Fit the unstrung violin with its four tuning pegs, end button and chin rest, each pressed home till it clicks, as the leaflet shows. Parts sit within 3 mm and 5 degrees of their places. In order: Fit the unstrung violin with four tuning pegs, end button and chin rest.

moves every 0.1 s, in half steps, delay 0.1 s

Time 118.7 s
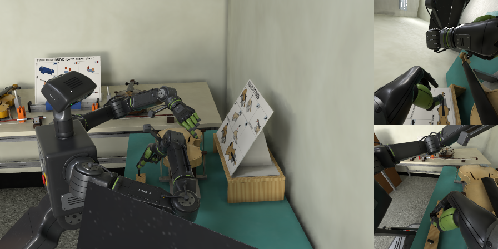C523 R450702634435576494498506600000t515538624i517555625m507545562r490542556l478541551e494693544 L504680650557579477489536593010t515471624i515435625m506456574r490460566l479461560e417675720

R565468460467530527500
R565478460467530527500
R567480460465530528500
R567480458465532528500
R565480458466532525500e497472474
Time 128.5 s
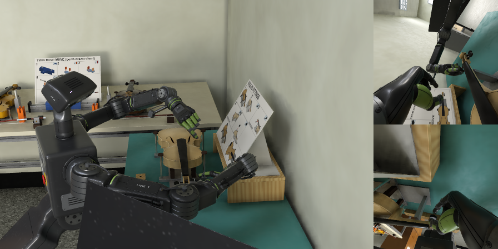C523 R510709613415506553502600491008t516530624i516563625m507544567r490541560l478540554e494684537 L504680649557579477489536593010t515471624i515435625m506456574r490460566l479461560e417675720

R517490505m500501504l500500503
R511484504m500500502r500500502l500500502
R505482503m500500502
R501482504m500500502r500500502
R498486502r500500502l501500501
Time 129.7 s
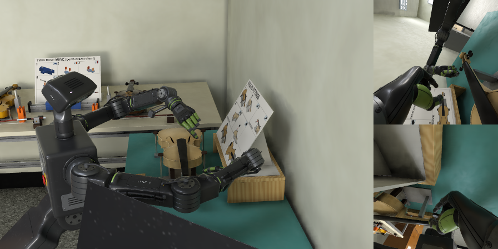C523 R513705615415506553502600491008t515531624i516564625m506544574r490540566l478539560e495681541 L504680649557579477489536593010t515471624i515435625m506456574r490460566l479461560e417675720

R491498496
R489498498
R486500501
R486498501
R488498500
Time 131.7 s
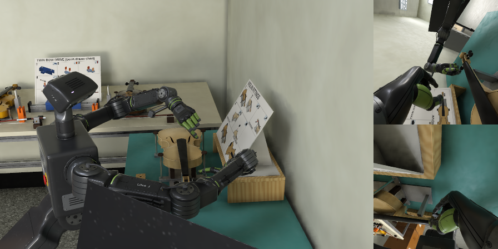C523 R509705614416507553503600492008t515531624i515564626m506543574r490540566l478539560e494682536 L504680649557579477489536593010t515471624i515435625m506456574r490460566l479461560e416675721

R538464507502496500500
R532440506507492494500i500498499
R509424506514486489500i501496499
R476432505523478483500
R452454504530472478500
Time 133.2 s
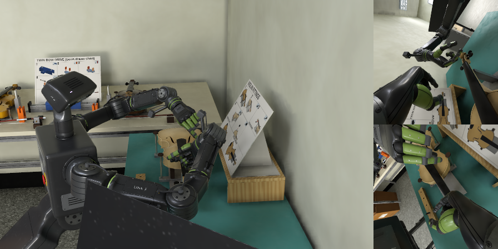C523 R478689617409542500528561574008t515531624i516564626m506543574r490540566l478539560e492682531 L504680649557579477489536593010t515471624i515435625m506456574r490460566l479461560e417675720

R433516512534468475500
R431518512534468475500e497516495
R433520512534466475500
R433520512536466474500
R433524512536468474500
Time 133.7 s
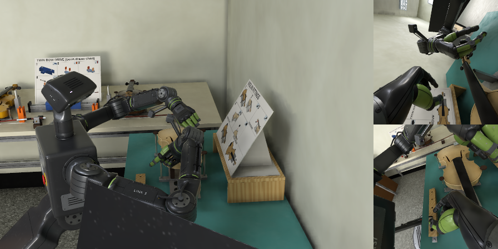C523 R463695620422562491514531594008t515531624i516564626m506543574r490540566l478539560e492686531 L504680649557579477489536593010t515471624i515435625m506456574r490460566l479461560e417675720

R435530509534468475500
R446542507528472478500
R458554506523478483500
R474556503516486489500
R488550500509492494500
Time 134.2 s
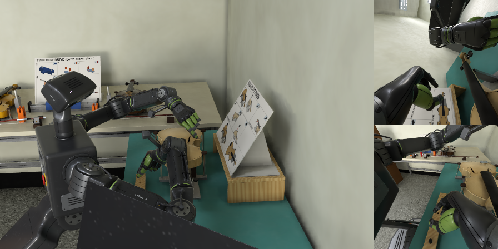C523 R449708623440579493492503600008t515531624i516564626m506543574r490540566l478539560e490697532 L504680649557579477489536593010t515471624i515435625m506456574r490460566l479461560e417675720

R496540499504496497500
R498528498502498498500
R500514498
hold
hold
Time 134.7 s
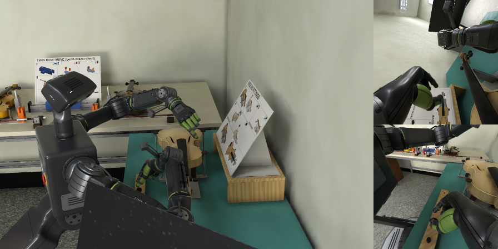C523 R449715623441580493490501599008t515531624i516564626m506543574r490540566l478539560e488700530 L504680649557579477489536593010t515471624i515435625m506456574r490460566l479461560e417675720

R498498500
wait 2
R500508500
R500520500502502500500
R500528500502502498500
R500528500
R500524502500502500500
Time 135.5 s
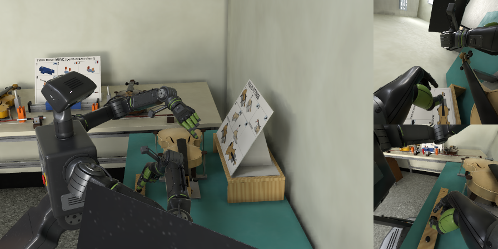C523 R449719623442581494490500600008t515531624i516564626m506543574r490540566l478539560e487702529 L504680649557579477489536593010t515471624i515435625m506456574r490460566l479461560e417675720

R498516500
R498508498
hold
hold
hold
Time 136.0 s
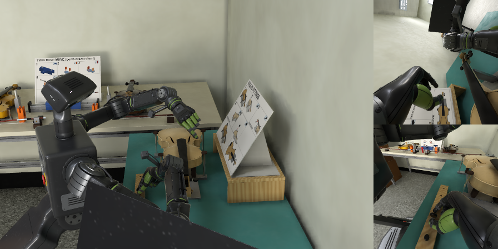C523 R449723623441581495491500600008t515531624i516564626m506543574r490540566l478539560e486704528 L504680649557579477489536593010t515471624i515435625m506456574r490460566l479461560e417675720

Rt499504500i500494500
R498498500
Rt500504500i501494500
Rt500504500i501494500
Rt500504500i500494500
Rt500504500i500494499
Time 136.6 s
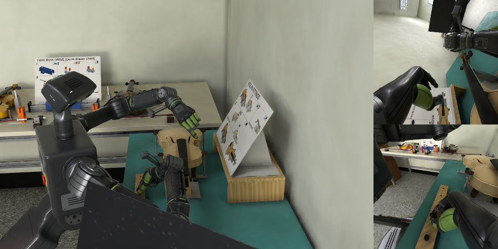C523 R449723623441581495491500600000t515536624i516556626m506543574r490540566l478539560e486704528 L504680649557579477489536593010t515471624i515435625m506456574r490460566l479461560e417675720

Rt500502499
Rt501507498i502492497m500500499r500500499l501501499
Rt501512495i502488495m501500497r500500497l501500497
Rt501514495i502487495
Rt502514495i502487495m500500497r500500497l501500497
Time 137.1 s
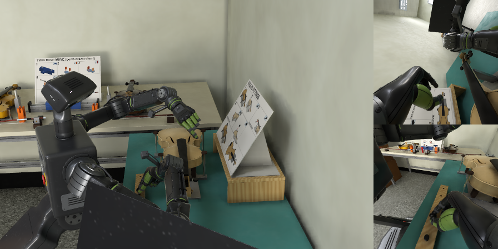C523 R449723623441581495491500600000t515537624i516554626m506543572r490540564l479539558e486704528 L504680649557579477489536593010t515471624i515435625m506456574r490460566l479461560e417675720

Rt502513496m500500497r500500497l501500497
Rm500500497
Rm500500497r500500497l500500498
Rm500500497r500501497l500500498
R498492500
R498484500m500500497r500501498l500501498
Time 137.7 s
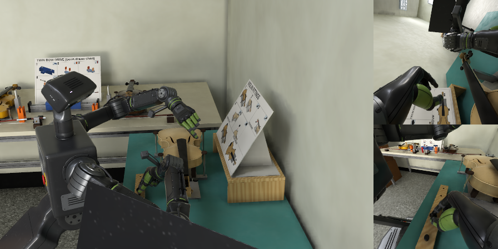C523 R449723623441581495491500600000t514537624i516554626m506543567r490541559l479539554e486704529 L504680649557579477489536593010t515471624i515435625m506456574r490460566l479461560e417675720

R498474498
R498466498
R498458500m500501498r500501499l500501499
R498450500e512472510
R500440500496504503500
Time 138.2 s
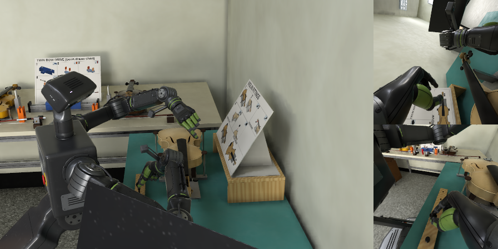C523 R449715623441581495491500600000t514537624i516554626m506544564r490542557l478541552e489699530 L504680649557579477489536593010t515471624i515435625m506456574r490460566l479461560e417675720

R504428497493506506500m500501499r499501499l500501499
R517426493486512511500
R539436482475522519500
R556452474469530527500
R563468469467532527500
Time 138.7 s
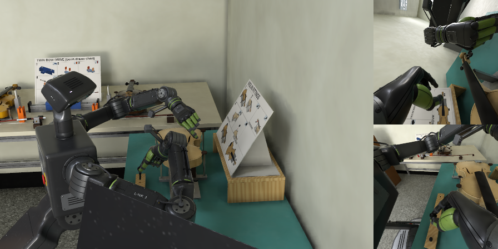C523 R453698621434575492501511599000t514537624i516554626m506545562r490543556l478542551e491691531 L504680650557579477489536593010t515471624i515435625m506456574r490460566l479461560e417675720

R567476466467532527500
R567480468465530528500
R565480468465530528500
R565482468465532528500 L498498500
R565484470466532525500
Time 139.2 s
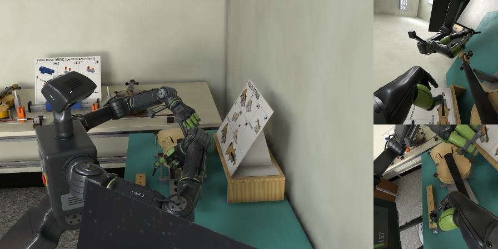C523 R473690611413549496524548584000t514537624i516554626m506545562r490543556l478542551e490684524 L504680649557579477489536593010t515471624i515435625m506456574r490460566l479461560e417675720

R566488474466530525500
R565494479465530528500
R564500485465532528500e507484513
R567506488467532527500e507484515
R568512492467530527500
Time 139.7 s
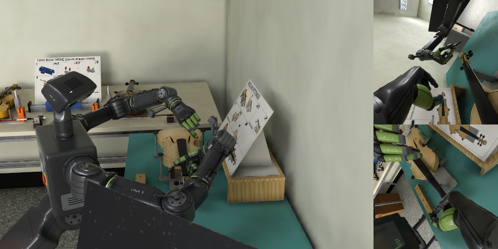C523 R491688606404526512528579555000t514537624i516554626m506545562r490543556l478542551e491680526 L505680649557579477489536593010t515471624i515435625m506456574r490460566l479461560e417675720

R567516499464530526500
R566520503464532526500
R564524503466532525500
R564528503467532527500t503513496
R552536504468528525500
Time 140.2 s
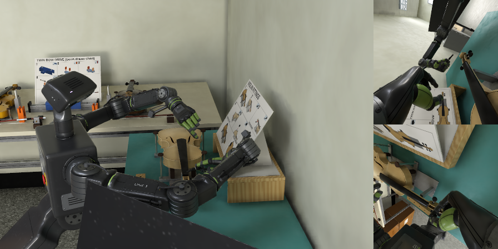C523 R511693606407508535516597520000t514537624i516554626m506545562r490543556l478542551e494679537 L505680649557579477489536593010t515471624i515435625m506456574r490460566l479461560e417675720

R533550501473524520500
R512558500480518514500
R496554499489510508500
R489544498495506503500
R487532498496504501500
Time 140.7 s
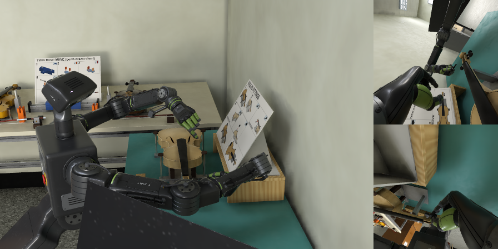C523 R517707607413502550502600500000t515537624i516554626m506545562r490543556l478542551e494684539 L505680649557579477489536593010t515471624i515435625m506456574r490460566l479461560e417675720

R490518500
R494506501
R498500500
R498498500
Re503492504
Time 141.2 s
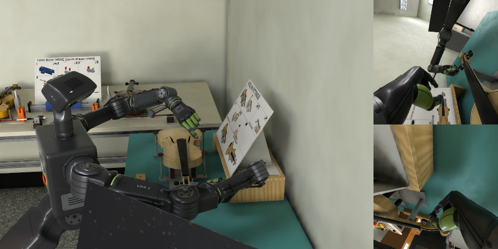C523 R516711606414502551502600498000t515537624i516554626m506545562r490543556l478542551e494686538 L505680649557579477489536593010t515471624i515435625m506456574r490460566l479461560e417675720

hold
hold
hold
R494498499498500500500
R490498500496500501500
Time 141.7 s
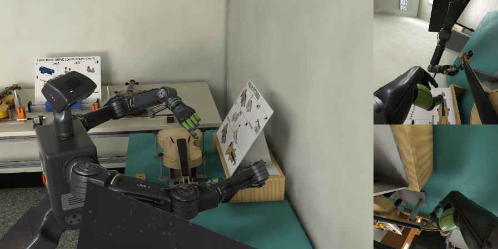C523 R516711606414502551501600498000t515537624i516554626m506545562r490543556l478542551e494685538 L505680649557579477489536593010t515471624i515435625m506456574r490460566l479461560e417675720

R487498498496502501500
R485498499494502501500
R484498499492500502500
R484496499494500501500
R485496499496502501500
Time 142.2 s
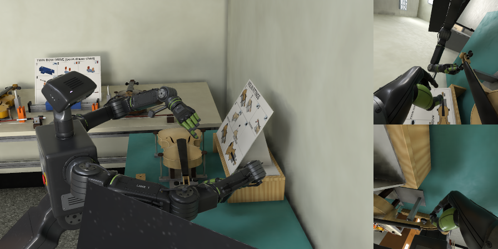C523 R512711606414504551500600492000t515537624i516554626m506545562r490543556l478542551e493684535 L505680649557579477489536593010t515471624i515435625m506456574r490460566l479461560e417675720

R487498498496500501500
R487498498
R490498500
R492498500
R492498500
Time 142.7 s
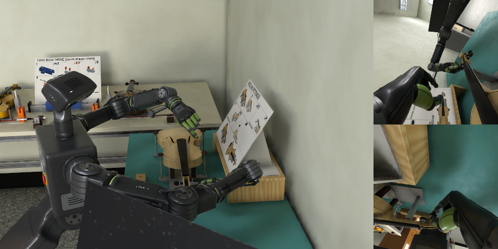C523 R510711606414504551499600491000t515537624i516554626m506545562r490543556l478542551e493685533 L505680649557579477489536593010t515471624i515435625m506456574r490460566l479461560e417675720

R492498500
hold
R494496501
hold
hold
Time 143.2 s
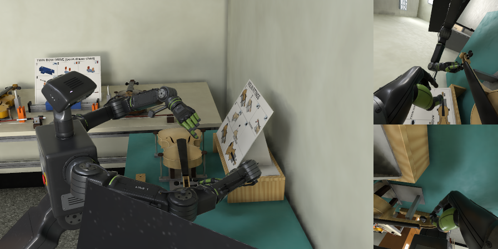C523 R509711606414504551499600491000t515537624i516554626m506545562r490543556l478542551e492685532 L505680649557579477489536593010t515471624i515435625m506456574r490460566l479461560e417675720

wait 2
R494498499
R492498500
R490498500
R486498501
R484498499
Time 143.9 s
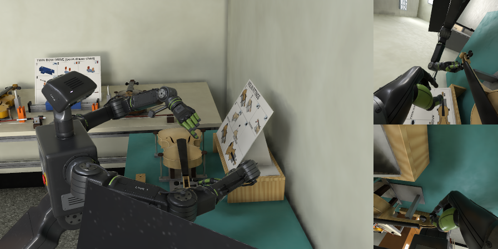C523 R508711606414504552499600491000t516537624i516554626m506545562r490543556l478542551e492685531 L505680649557579477489536593010t515471624i515435625m506456574r490460566l479461560e417675720

R484498499500500500500
R484498501
hold
hold
R496496503t501509497i501490497
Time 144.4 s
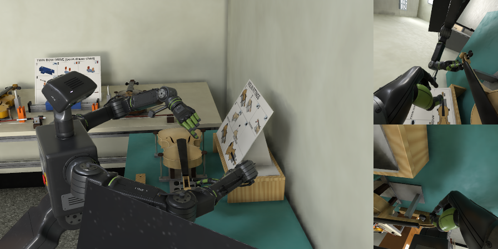C523 R506711606415504552500600491000t516537624i516554626m506545562r490543556l478542551e491685529 L505680649557579477489536593010t515471624i515435625m506456574r490460566l479461560e417675720

R498496502t500503499i500497499
R498498502t500499500i500501500
R500498502t501497500i500503500
R505498503t501495500i500505500
R511498502t500492500i499509499m500499505r500500503l500498504
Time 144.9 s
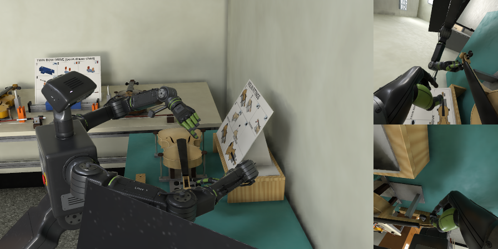C523 R507711606414504552499600491001t516535624i516556626m506545562r490543556l478542551e492685530 L504680649557579477489536593010t515471624i515435625m506456574r490460566l479461560e417675720

R516498501t499495500i499507499m500499504r500499504l500499503
R521498502t499498500m500499507r500498507l501498506
R519494504i500501500m500500503r500499504l501500503
R517490503t500501500m500498505r500501503l500500503
R511484504m500499504r500500502l500500502
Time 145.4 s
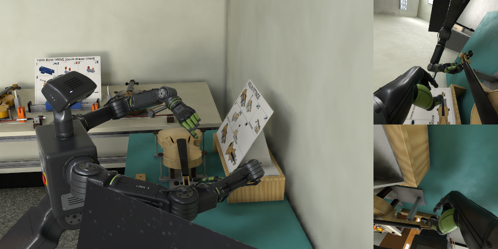C523 R512710606414504552499600491009t515530624i515564625m507544569r490541562l478540556e493685535 L505680649557579477489536593010t515471624i515435625m506456574r490460566l479461560e417675720

R505480503r500500502
R500482502m500500502
R498486502m500501502r500500501l501500501
Rr500499501
Rl501500501
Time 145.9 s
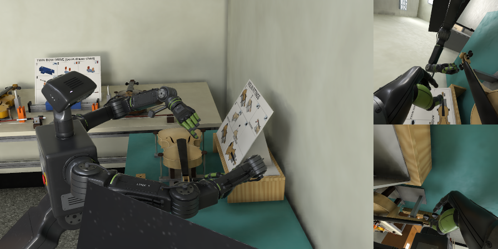C523 R514707607414504552500600491008t515530624i516564625m507543574r490541565l479539559e494683537 L504680649557579477489536593010t515471624i515435625m506456574r490460566l479461560e417675720

Rr500499501
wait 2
R494498499
R492496500
R490496500
R487498498
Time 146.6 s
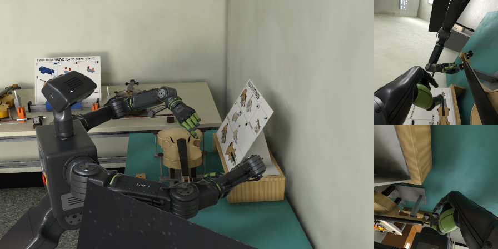C523 R513707607414504552500600491009t515530624i516564625m507544574r490540566l479539559e494683536 L505680649557579477489536593010t515471624i515435625m506456574r490460566l479461560e417675720

R487498498
R488498500
R486496501i499500500
R482496502
R478496502
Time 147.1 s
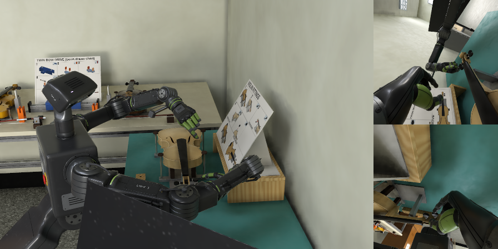C523 R511707607415505552500600491008t515530624i516562625m507544574r490540566l479539559e493683533 L505681649557579477489536593010t515471624i515435625m506456574r490460566l479461560e417675720

R474496503
R472494504i498503501
R468494504i498504502
R468494504
R474496503500498500500i498505502
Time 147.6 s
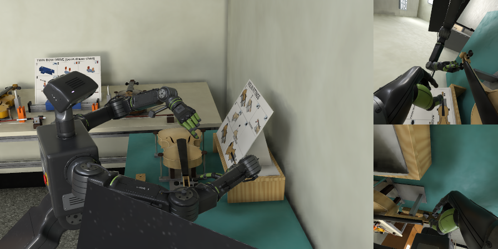C523 R509707607415506553501600491007t515530624i516560625m507544574r490540566l479539559e492683531 L505680649557579477489536593010t515471624i515435625m506456574r490460566l479461560e416675721

Ri497506502
Ri497507502
R475494505i497508502
Ri496509502
Ri496510502
Lt500504501i500494501m500500504
Ri496511502 Lt499517502i499481502m499496521
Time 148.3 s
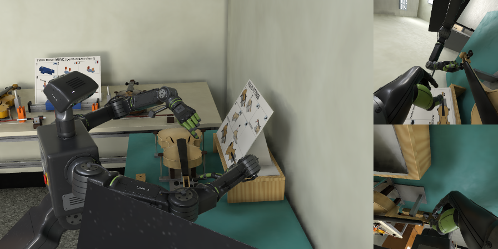C523 R510707607416507554502600491007t515530624i516560625m507544574r490540566l479539559e492683530 L505680649557579477489536593010t515471624i515435625m506456574r490460566l479461560e416675721

Lt500531501i505468501m497475543
Ri496512501 Lt500534498i508468498m497452545
Lt501526497i507478497m499447530
Lt500514497i505489497m503464509
Ri496512502 Lm503479500
